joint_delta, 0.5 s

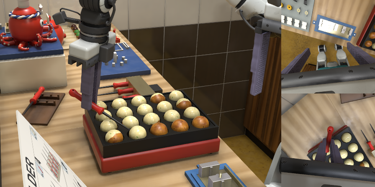R joints -38 134 24 86 -61 72 -96, 498 -436 132, 5 -12 -99, -93 -38 0, 14. L joints 124 12 -91 91 123 -95 80, 372 -4 256, 0 0 -100, 0 -100 0, 128. Torso joints 331. Base. Camera 998 277 571, -62 -66 -43, -73 68 1

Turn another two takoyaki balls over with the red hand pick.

R516511504538509500535486 B500500500
